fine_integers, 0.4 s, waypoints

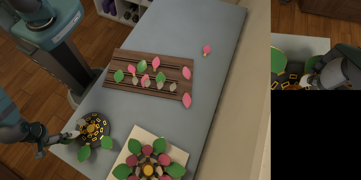R 397 -377 102, 39 46 -80, -52 -61 -60, 0, tips 15 38 124, 21 51 125, 4 52 124. Base. Camera 701 -266 710, -21 32 -92, 89 46 -4
39694,-37744,10155,-23635,8764,-2944,0,1479,3774,12373,2121,5142,12516,409,5244,12380,0,0,0

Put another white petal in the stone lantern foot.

39582,-37896,8903,-23647,8719,-2922,0,1510,4410,12177,2046,4733,12379,422,5031,12282,1,0,0
